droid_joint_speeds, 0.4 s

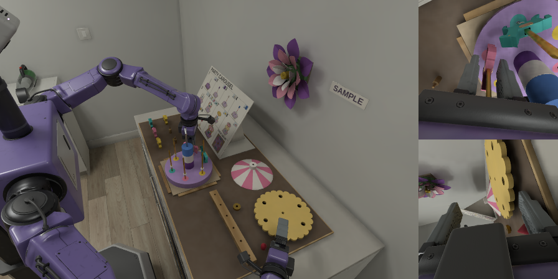R joints 78 68 72 61 37 -59 -12, 643 -440 69, 73 66 -18, -13 -12 -98, 94. L joints 109 14 64 76 -40 -89 -134, 560 45 92, 0 0 -100, -56 -83 0, 30. Torso joints 741. Camera 280 -686 755, 35 70 -63, 89 -45 -1

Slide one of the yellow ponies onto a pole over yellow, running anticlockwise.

[0.00, 0.00, 0.00, 0.00, 0.00, 0.00, 0.00, 0.00, 0.03, 0.00, 0.01, 0.00, 0.04, -0.04, 0.01, 0.68, 0.000]
